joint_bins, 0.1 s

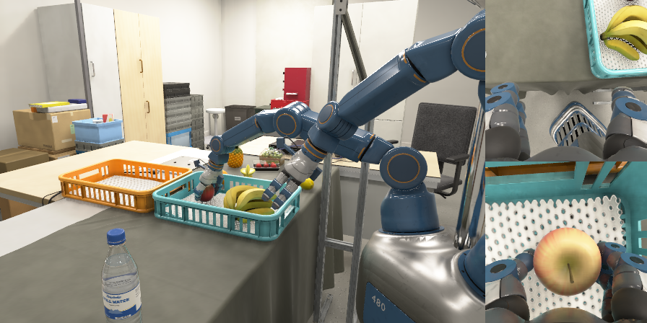R joints 39 52 -28 54 16 39 79, 448 -720 46, 24 -30 -92, -77 -64 0, 67, tips 0 -46 116, 16 46 118, -15 42 118. L joints -46 33 11 113 125 -27 -36, 357 -217 222, 40 -39 -83, -70 -72 0, 115, tips 0 72 115, 15 -71 117, -15 -71 118. Torso joints 45. Camera 717 531 516, -31 -91 -26, -95 32 0

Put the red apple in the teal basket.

128 128 128 128 128 128 128 157 128 127 128 128 130 128 128 130 128 128 128 128 128 128 128 128 255 128 128 128 128 128 128 128 128 128 128
